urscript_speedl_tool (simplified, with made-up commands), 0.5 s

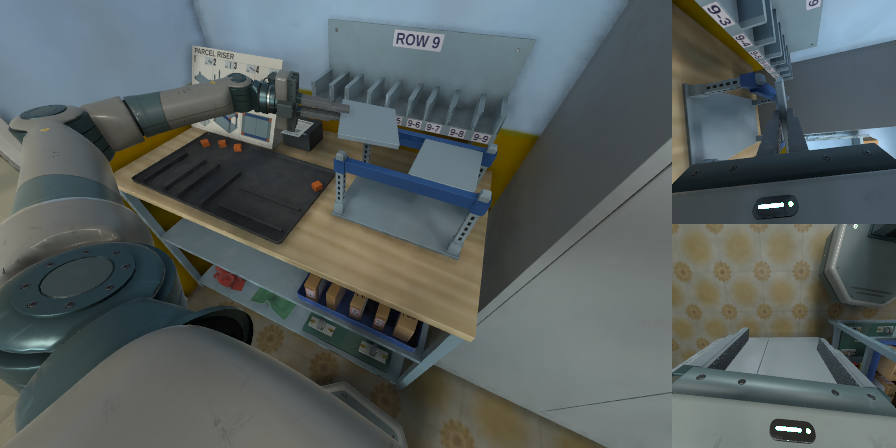R 582 533 -105, 0 100 0, -82 0 57, 128. L 20 287 620, 99 15 -7, 15 -99 -6, 11. Base. Head 34 49. Camera 1318, 0 75 66, 100 0 0

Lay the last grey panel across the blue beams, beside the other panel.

right: speedl(in_tool([-0.001, 0.000, 0.000, 0.00, 0.00, 0.00]), a=5)
right: rq_move(0)
left: speedl(in_tool([-0.003, -0.003, 0.093, -0.05, -0.55, 0.13]), a=5)
left: rq_move(255)
set_base([0.000, 0.000, 0.000])
set_head([0.00, 0.00])
